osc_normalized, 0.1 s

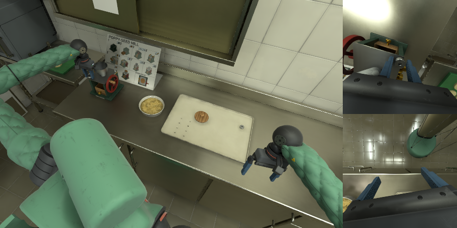R 469 -387 270, -29 0 -96, -36 92 11, 110. L 604 712 161, 0 0 -100, -22 98 0, 34. Base. Camera 35 -197 999, 55 28 -79, 51 -86 5

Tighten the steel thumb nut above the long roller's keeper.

[0.000, 0.000, 0.000, 0.000, 0.000, 0.000, -1.00, -0.001, -0.002, -0.002, 0.000, 0.000, 0.324, 0.28, 0.000, 0.000, 0.000]
